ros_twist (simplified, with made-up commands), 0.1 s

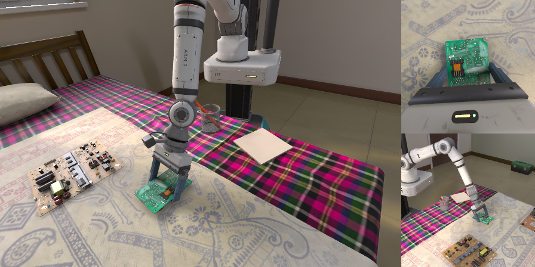R 732 -30 23, 49 -17 -86, -34 -94 0, 98. Camera 994 228 455, -73 -35 -59, -37 92 -8

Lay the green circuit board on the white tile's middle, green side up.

twist: {linear: {x: 0.000, y: 0.000, z: 0.000}, angular: {x: 0.00, y: 0.00, z: 0.00}}
gripper: {position: 0.092}
